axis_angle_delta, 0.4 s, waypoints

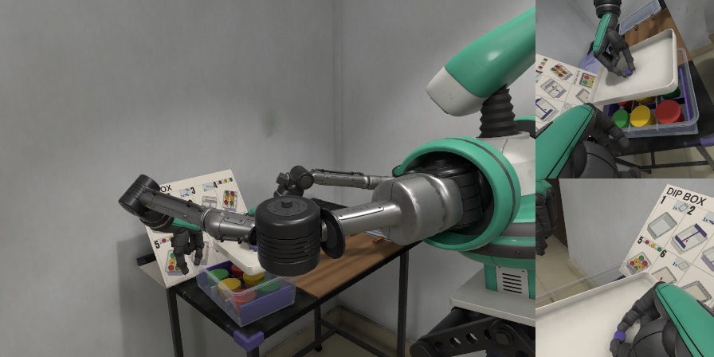R 529 274 923, -20 39 -90, 89 45 0, 3, tips 17 33 124, 16 58 126, 6 45 63, -10 43 56, -22 42 51. L 499 485 954, 0 -1 -100, -39 92 -1, 15, tips 15 -26 124, 15 -68 126, 7 -43 75, -10 -40 66, -21 -39 59. Base. Camera -221 845 1341, 74 -62 -24, -65 -76 -5

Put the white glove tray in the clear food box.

right position: 0.4 4.1 0.1; rotation: 0.73 -0.48 -0.49 0.3; gripper: 0.0; thumb: 0.1 2.2 -0.8; index: 0.3 -2.1 -0.9; middle: 0.0 -0.1 0.0; ring: 0.0 0.0 0.0; little: 0.1 -0.1 0.1
left position: -0.2 0.7 0.0; rotation: 0.32 0.29 -0.90 1.5; thumb: 0.0 0.0 0.0; index: 0.0 0.0 0.0; middle: 0.0 0.0 0.0; ring: 0.0 0.0 0.0; little: 0.0 0.0 0.0
base: 0.0 0.0 0.0
